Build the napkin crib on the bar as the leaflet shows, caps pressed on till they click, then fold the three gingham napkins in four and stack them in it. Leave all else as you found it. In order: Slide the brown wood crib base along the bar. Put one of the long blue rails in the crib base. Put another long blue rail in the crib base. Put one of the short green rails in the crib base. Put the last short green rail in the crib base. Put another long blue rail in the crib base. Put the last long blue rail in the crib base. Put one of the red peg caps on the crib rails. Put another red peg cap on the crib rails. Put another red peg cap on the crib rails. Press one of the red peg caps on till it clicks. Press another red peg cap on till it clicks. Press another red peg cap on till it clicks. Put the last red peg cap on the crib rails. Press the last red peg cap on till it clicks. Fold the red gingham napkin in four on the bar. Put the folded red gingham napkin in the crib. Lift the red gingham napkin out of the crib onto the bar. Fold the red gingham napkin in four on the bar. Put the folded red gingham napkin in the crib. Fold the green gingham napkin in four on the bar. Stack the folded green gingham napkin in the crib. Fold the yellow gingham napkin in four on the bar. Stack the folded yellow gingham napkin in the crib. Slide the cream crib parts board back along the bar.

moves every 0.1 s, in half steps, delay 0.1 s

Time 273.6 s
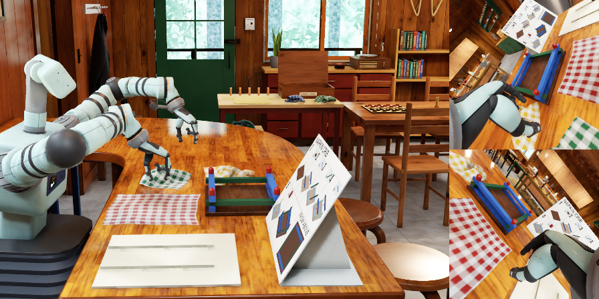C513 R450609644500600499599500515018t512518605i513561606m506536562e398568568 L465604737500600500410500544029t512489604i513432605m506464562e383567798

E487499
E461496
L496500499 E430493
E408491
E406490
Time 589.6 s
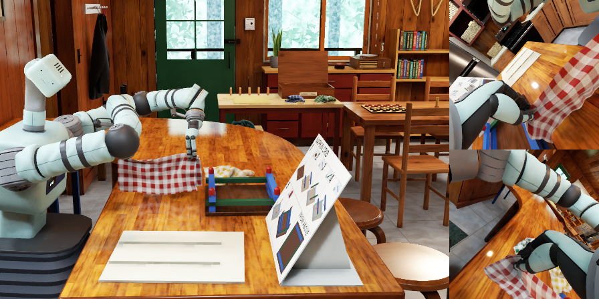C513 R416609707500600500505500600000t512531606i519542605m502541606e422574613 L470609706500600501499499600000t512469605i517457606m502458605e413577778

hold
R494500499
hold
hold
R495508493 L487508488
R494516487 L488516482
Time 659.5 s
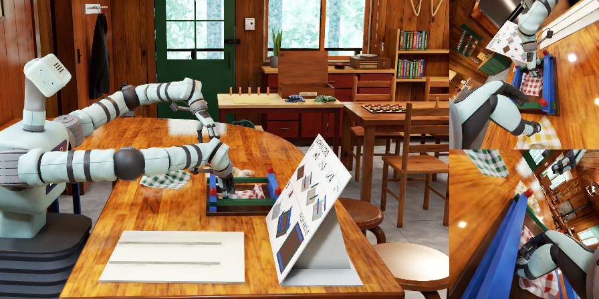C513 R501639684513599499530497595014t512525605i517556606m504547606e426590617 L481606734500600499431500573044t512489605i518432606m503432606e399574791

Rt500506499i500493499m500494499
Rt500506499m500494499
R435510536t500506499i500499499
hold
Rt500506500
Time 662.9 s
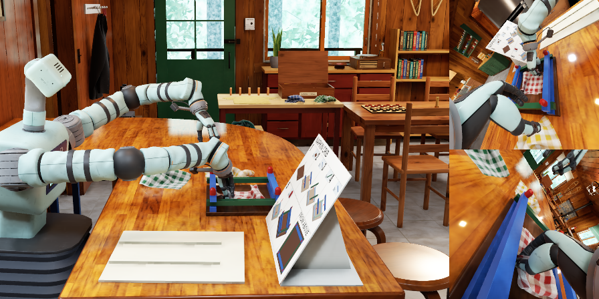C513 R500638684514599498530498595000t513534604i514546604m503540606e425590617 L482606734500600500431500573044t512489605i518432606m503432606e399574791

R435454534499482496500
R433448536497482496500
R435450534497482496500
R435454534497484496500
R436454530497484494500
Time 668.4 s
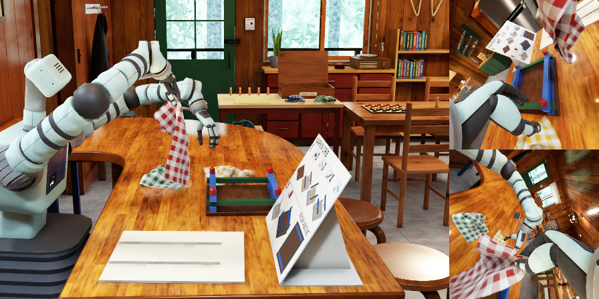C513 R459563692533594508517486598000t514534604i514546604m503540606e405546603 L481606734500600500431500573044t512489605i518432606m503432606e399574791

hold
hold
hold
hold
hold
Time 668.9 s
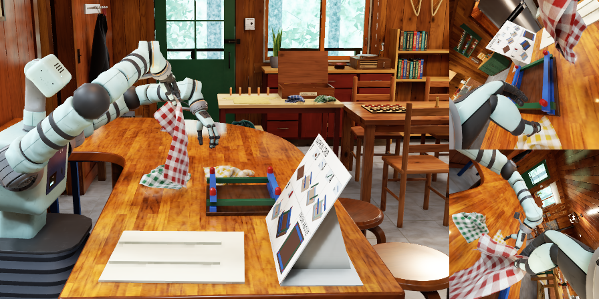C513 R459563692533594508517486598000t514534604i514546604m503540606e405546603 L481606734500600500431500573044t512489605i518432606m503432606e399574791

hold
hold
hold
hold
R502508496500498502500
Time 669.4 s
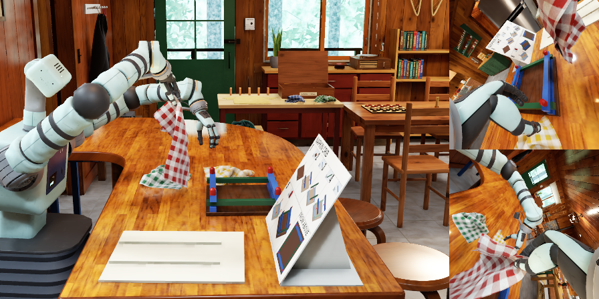C513 R459563692533594508517486598000t514534604i514546604m503540606e405546603 L481606734500600500431500573044t512489605i518432606m503432606e399574791

R513518494498498504500
R524530489497498506500
R530538488497498508500
R530542488495498507500 L496498498
R522546489495496507500
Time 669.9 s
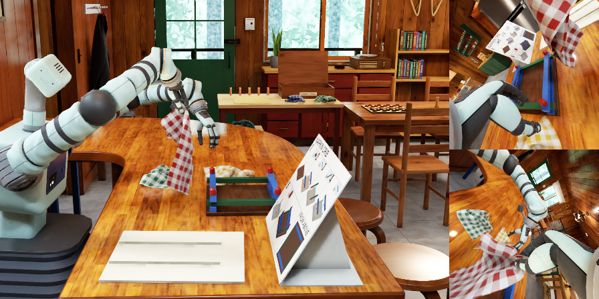C513 R466570690527596506516490598000t514534604i514546604m503540606e409551604 L481606734500600500431500573044t512489605i518432606m503432606e399574791

R507550491495496509500
R495552491497496512500e534546531
R481552490497496510500
R471548488497496510500
R463544489497496510500
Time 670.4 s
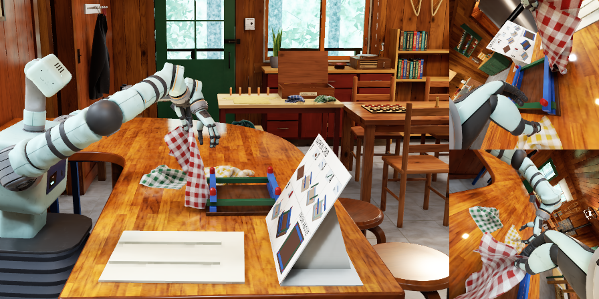C513 R467583687518598503513494599000t514534604i514546604m503540606e413557603 L482606734500600499431500572044t512489605i518432606m503432606e399574791

R457542491497496510500
R457542491497496510500
R459540489497498510500
R459538489499498510500
R459538489499498510500
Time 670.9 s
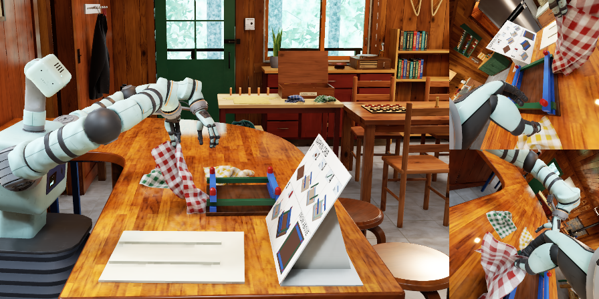C513 R457595685509600501511498599000t514534604i514546604m503540606e413561597 L482606734500600499431500573044t512489605i518432606m503432606e399574791

R457538489e516530502
R457538487498498504500
R457536489499498504500
R457538489
R457538489500498502500
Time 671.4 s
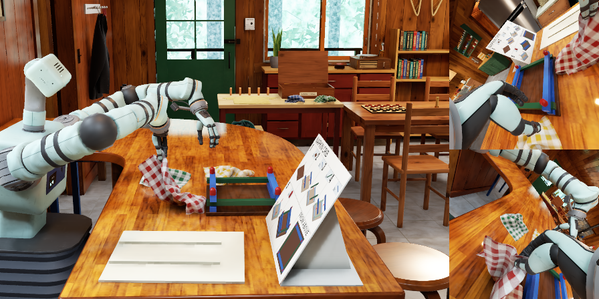C513 R447606682504600501509499600000t514534604i514546604m503540606e412563591 L482606734500600499431500573044t512489605i518432606m503432606e399574791

R455536488
R455536488500498502500
R457538489
R457538491500498502500
R455538490
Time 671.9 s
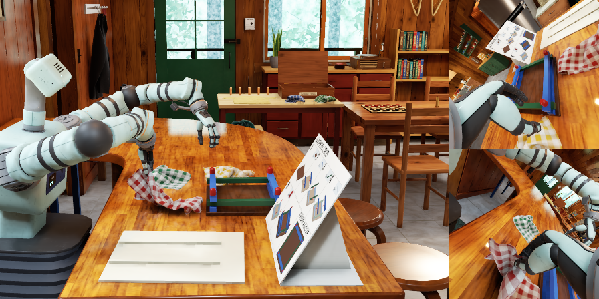C513 R436616679502600501507499600000t514534604i514546604m503540606e411566585 L482606734500600499431500573044t512489605i518432606m503432606e399574791

R455536490500498502500e510528497
R455538490e510528497
R455538490e513534496
R455538490498500500500
R455538492498498500500
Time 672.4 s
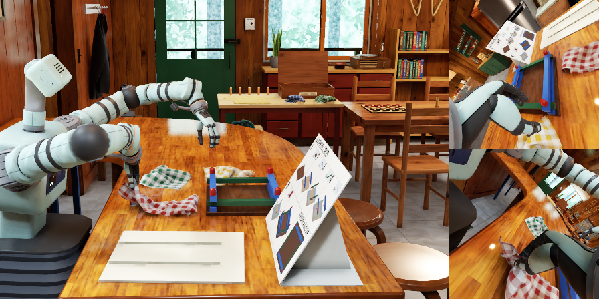C513 R425626676501600501506499600000t514534604i514546604m503540606e409567581 L482606734500600500431500573044t512489605i518432606m503432606e399574791

R455540492
R459536493
R465530494
R470522496
R478516499
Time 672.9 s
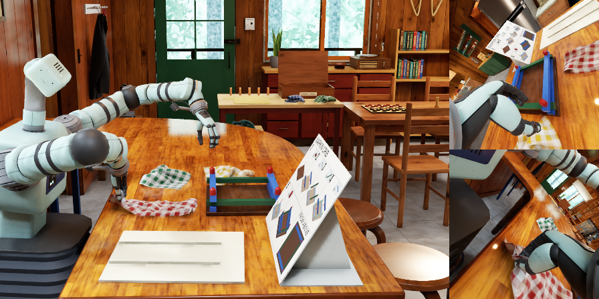C513 R415635673501600500505499600000t514534604i514546604m503540606e409570580 L482606734500600500431500573044t512489605i518432606m503432606e399574791

R486510500498498500500
hold
R492504503500500500500
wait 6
R494504503
hold
hold
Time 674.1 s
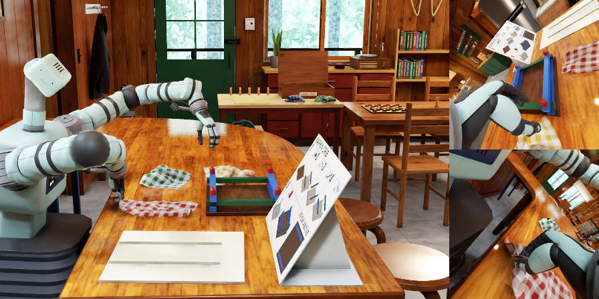C513 R414636673501600500504500600000t514534604i514546604m503540606e410571580 L481606734500600500431500573044t512489605i518432606m503432606e399574791

R494504501 L490504483500506500500t500502500i500498500m500498500
L484508466500512500500
L480512449500518500500
L478516437500522498500
R492504503 L477518431498524498500
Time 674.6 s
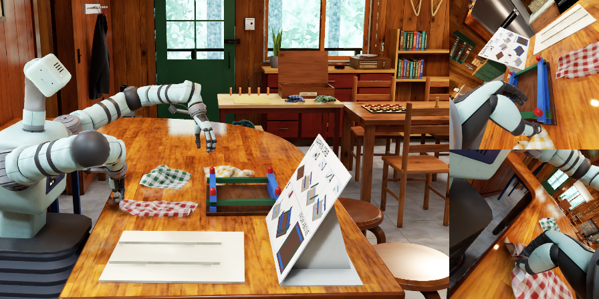C513 R414636673501600500504500600000t514534604i514546604m503540606e410571580 L479608726500600500439500580048t512491605i518430606m503431606e401575790

R492504503 L475518430498524500500
L474518432500526500500
L474516432500526500500e560522437
L474516432500524500500
L474516432500524500500
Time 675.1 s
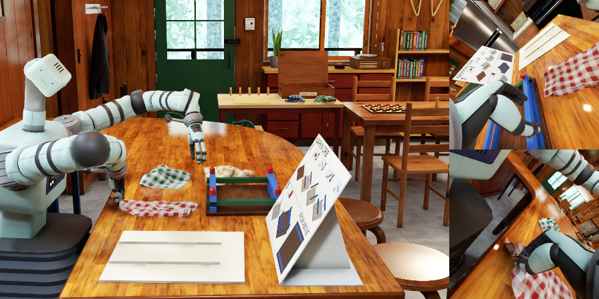C513 R414636673501600500504500600000t514534604i514546604m503540606e410571580 L473613707500600500460500592048t512491605i518430606m503430606e409577783

L474518432498524500500
L474520432498524500500
L478522433500522500500
L482522431500520500500
L484526432500516498500
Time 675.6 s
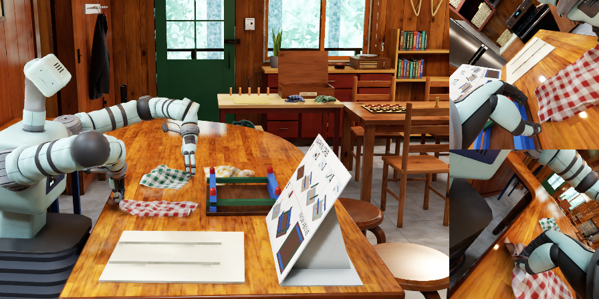C513 R414636673501600500504500600000t514534604i514546604m503540606e410571580 L468619688499600500481500598048t512491605i518430606m503430606e417580773

L486528434498514498500
L488530434498514500500
L486532436498514500500e535534414
L487536442500512498500e528538419
L488540448500510498500e523548426
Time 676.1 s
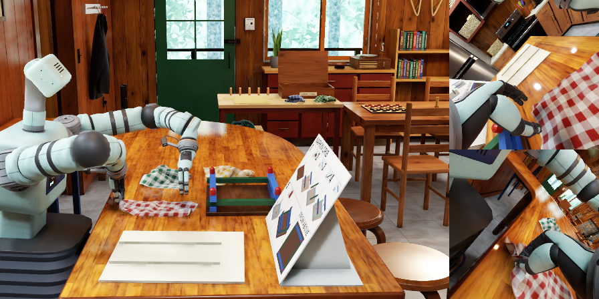C513 R414636673501600500504500600000t514534604i514546604m503540606e410571580 L466627670499600499496501600048t512491605i518430606m503430606e424585759

L490546466
L494546485
L493536495
L492524499
L490512501
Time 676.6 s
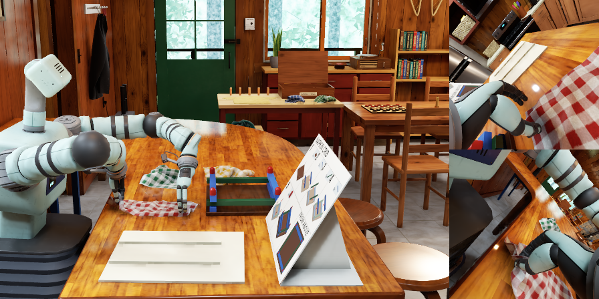C513 R414636673501600500504500600000t514534604i514546604m503540606e410571580 L466638664499600499499501600048t512491605i518430606m503430606e427592752

L490504501
hold
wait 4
L492500501
hold
hold
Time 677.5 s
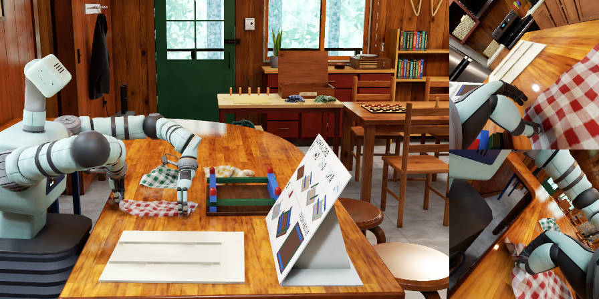C513 R414636673501600500504499600000t514534604i514546604m503540606e410571580 L466640664500600499498501600048t512491605i518430606m503430606e427593752

hold
L490504499
L488510500
L488510500
L488508498
L488506498
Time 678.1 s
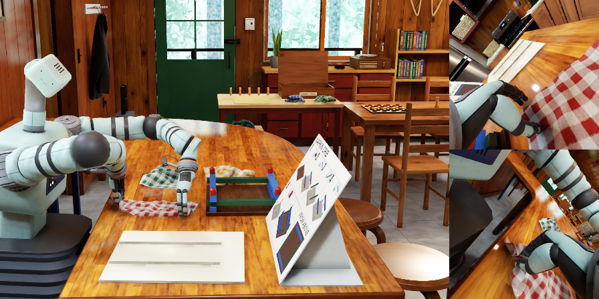C513 R414636673501600500504499600000t514534604i514546604m503540606e410571580 L466641664500600499499501600048t512491605i518430606m503430606e427594753

hold
hold
L492502499
hold
L492502499
L490502499
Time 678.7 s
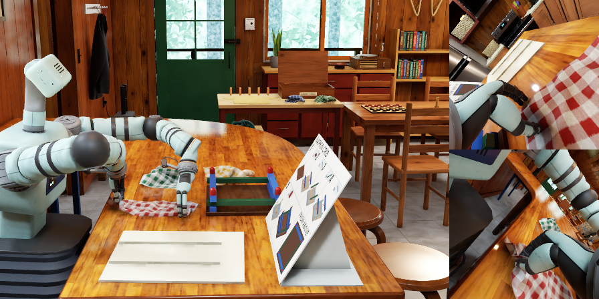C513 R414636673501600500504499600000t514534604i514546604m503540606e410571580 L465642664500600499499501600048t512491605i518430606m503430606e427594752

hold
hold
Lt500498500i500502500m500503500
Lt500496500i500504500m500505500
Lm500505500
Lt500496500i500505500m500506500
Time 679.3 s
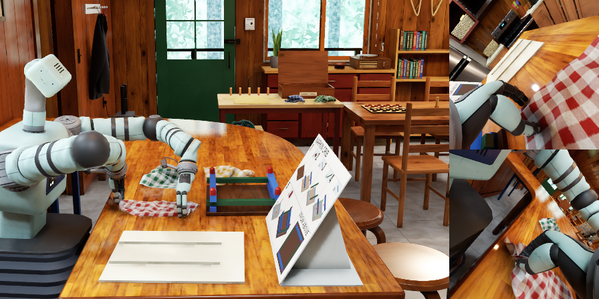C513 R414636673501600500504499600000t514534604i514546604m503540606e410571580 L465642664500600499499501600045t512490605i518432606m503433606e427595752

Lt500496500i500505500m500506500
L492502499t500495500i500506500m500506500
L492504499t500495500i500506500m500506500
Lt500495500i500507500m500506500
L492506499t500494500i500507500m500506500
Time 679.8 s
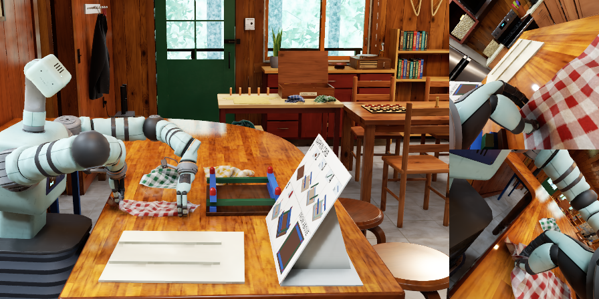C513 R414636673501600500504500600000t514534604i514546604m503540606e410571580 L465642664500600499499501600032t512485605i518440606m503442606e427595752

Lt500493499i500507499m500506499
Lt500493499i500507499m500506499
Lt501492500i500506500m500506500
L492504499t501494500
Lt501494500i500505500m500505500
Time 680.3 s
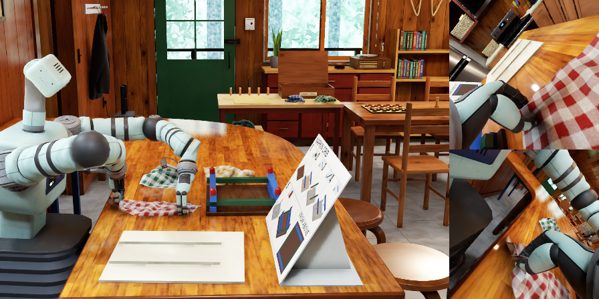C513 R414636673501600500504500600000t514534604i514546604m503540606e410571580 L465643664500600500499500600017t512480605i518450605m503451605e427595752

Lt501493500i500506500m500506500
Lt501493500i500506500m500506500
Lt500492500i500507499m500506500
Lt500495499m500505499
Lt501485495i499509496m500505497
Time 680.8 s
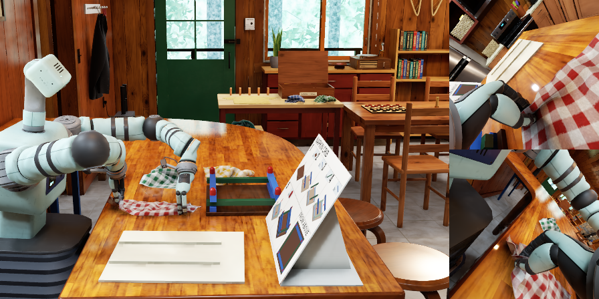C513 R414636673501600500504500600000t514534604i514546604m503540606e410571580 L465642664500600499499501600004t512474606i518457606m503458606e427595752

Lt503475490i498515493m501508495
Lt504468485i497519490m501510494
L494504499
hold
hold
hold
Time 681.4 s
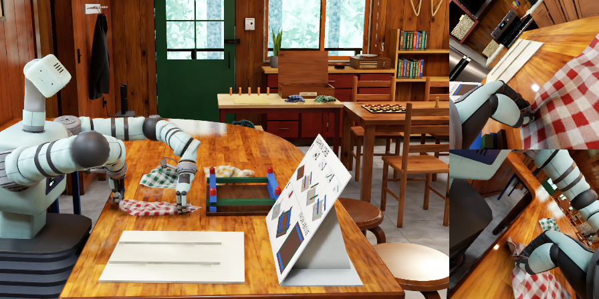C513 R414636673501600500504500600000t514534604i514546604m503540606e410571580 L465643664500600499499501600000t512472605i518460605m504459606e427595752

L494506499m500511494
hold
Lt504469486
L494504499
hold
hold
Lt504468485
L494506501
hold
L494504499i497519489
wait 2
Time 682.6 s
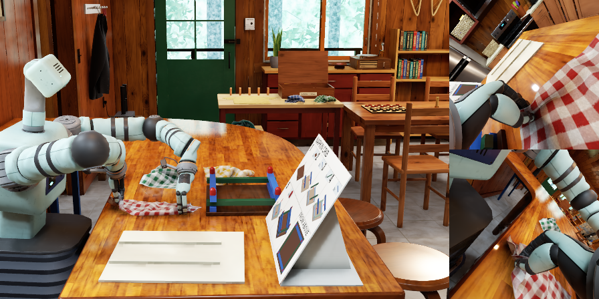C513 R414636673501600500504500600000t514534604i514546604m503540606e410571580 L465643664500600499499501600000t512471605i518460605m503459606e427595752

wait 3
L494506501
hold
hold
R493496505 L494496501
R493486505 L496484503
R493476507498500500500 L496470503
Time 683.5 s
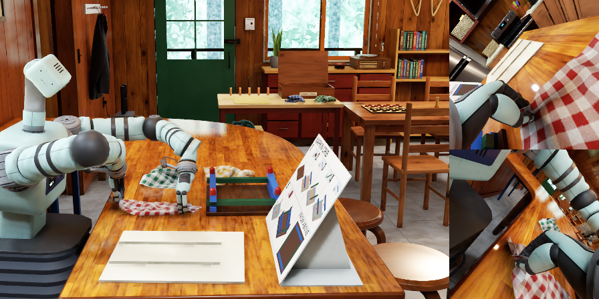C513 R414635673500600500504500600000t514534604i514546604m503540606e410571580 L465642664500600499499501600000t512471605i518459605m503459606e427595752

R491468509 L493460505
R491466511 L493456505500502498500
R494468513 L491456505
R496468516 L491460507
R494470517 L493462511
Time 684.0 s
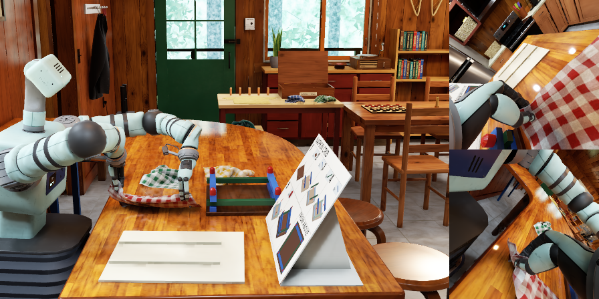C513 R414626675500600500504500600000t514534604i514546604m503540606e408565581 L466631666500600499499501600000t512471605i518459605m503459606e426590753

R494470519 L492464517
R496470520 L491464521
R494470519 L491466523502504500500
R494468519e514508516 L491466523
R494468519e514508516 L489468521
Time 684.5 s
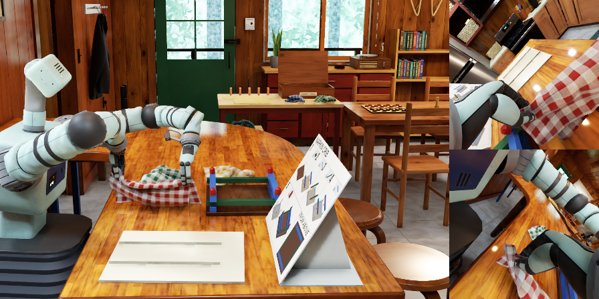C513 R414617679500600499504500600000t514534604i514546604m503540606e407560584 L468621672500600499499501600000t512471605i518459605m503459606e425585757

R493470521e516510516 L489468521
R495472524 L491468521
R495474526 L491468523
R495478528 L491472527
R496482532 L490478529
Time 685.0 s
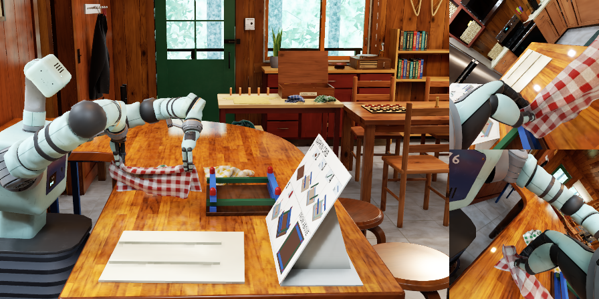C513 R414609685500600499504501600000t514534604i514546604m503540606e406555589 L469611679500600499499501600000t512471605i518459605m503459606e423580761

R496484534 L488482533
R495486536 L488484535e506504487
R495488536 L490486535
R495492536 L490488535
R495496536 L488494535
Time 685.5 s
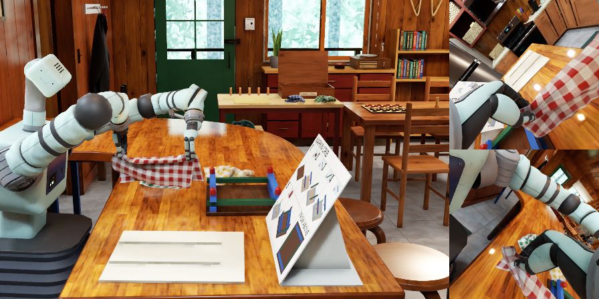C513 R414605694500600499504501600000t514534604i514546604m503540606e408552597 L470606690500600499499501600000t512471605i518459605m503459606e419577767

R495500536 L488498535
R495502536 L488502535
R494504535 L488506535
R494504531 L488506531
R495502526 L487504525
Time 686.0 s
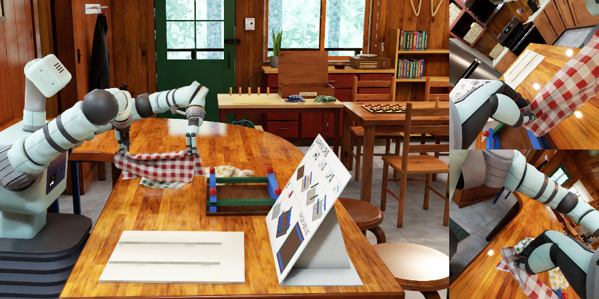C513 R415605703500600499504501600000t514534604i514546604m503540606e410551607 L470606701500600499499501600000t512471605i518459605m503459606e416578774

R496502520 L486504514
R495502511 L487504506
R493500505 L488502498
hold
hold
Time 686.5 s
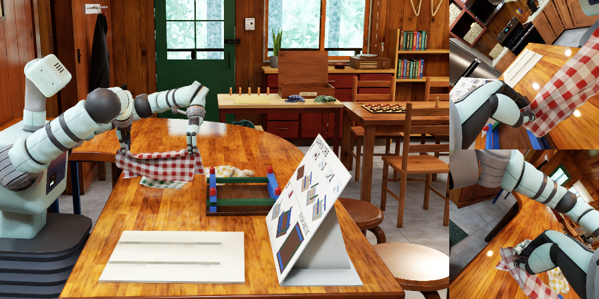C513 R415606707500600499504501600000t514534604i514546604m503540606e411551612 L470606706500600499499501600000t512471605i518459605m503459606e414579777

hold
hold
hold
hold
hold
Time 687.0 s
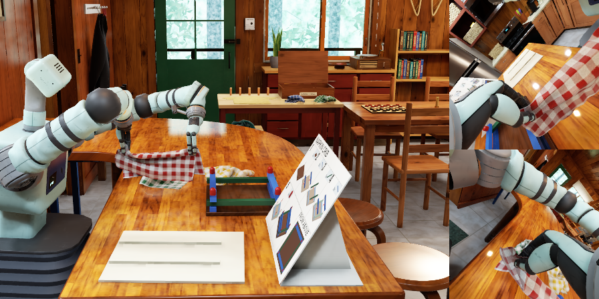C513 R415606707500600499504501600000t514534604i514546604m503540606e411551612 L470606706500600499499501600000t512471605i518459605m503459606e414579777

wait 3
L489502495
hold
hold
R492500499
hold
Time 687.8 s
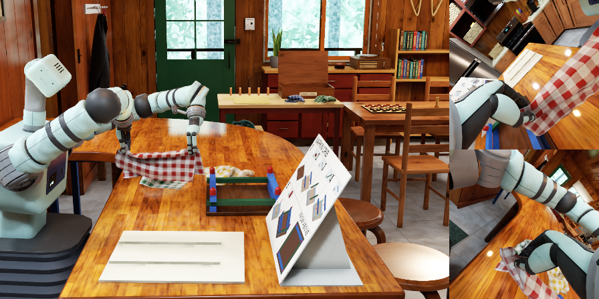C513 R415606707500600499504501600000t514534604i514546604m503540606e411551612 L470606706500600499499501600000t512471605i518459605m503459606e414579777

hold
hold
hold
R494508497 L487510490
R495518491 L488520484
R496526487 L490528481
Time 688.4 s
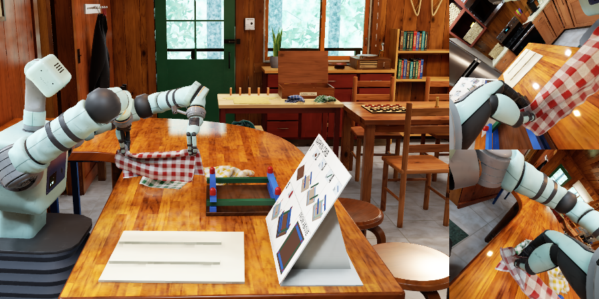C513 R414606707500600499504501600000t514534604i514546604m503540606e411551612 L470607706500600499499501600000t512471605i518459605m503459606e414579777

R496532483500502500500e526544485 L491534477
R495534479e525544479 L491534473500502498500
R493530475500500500500e526550471 L490530470
R494528471e524550471 L488526466
R494524469e520546466 L489522462
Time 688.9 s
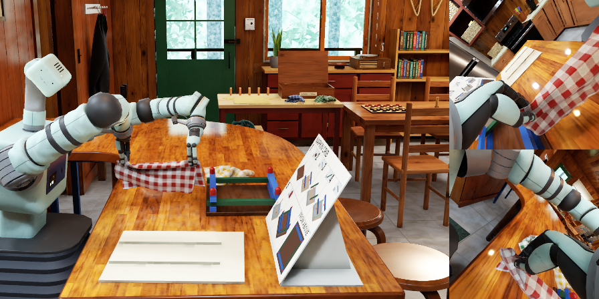C513 R414614702500600500505500600000t514534604i514546604m503540606e412553608 L471615701500600499499501600000t512471605i518459605m503459606e416583775

R494522467 L487520460
R492522467 L487522460
R492522469 L489522462
R492524469 L488522464
R492524471 L488522464
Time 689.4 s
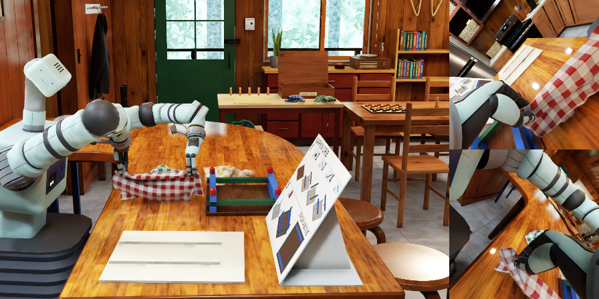C513 R414620693500600500505500600000t514534604i514546604m503540606e412556599 L471621691500600500499500600000t512471605i518459605m503459606e420586770

R492526471 L486524464
R494526471 L486524464e528522441
R492526471 L486524464
R492526471 L488522464
R492526471 L486522464
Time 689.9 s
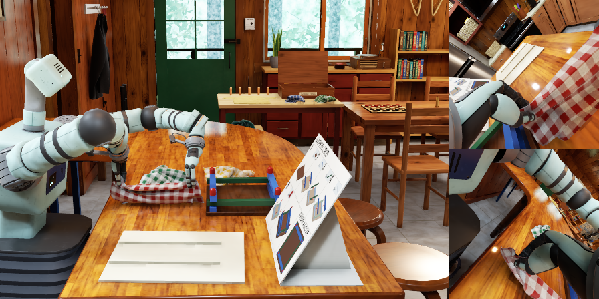C513 R414627684500600500505500600000t514534604i514546604m503540606e411561591 L471628683500600500499500600000t512471605i518459605m503459606e423588764

R492526471 L486522464
R491526473 L486524464
R491526473 L486524464
R492526471 L486522466
R492524469 L484520464
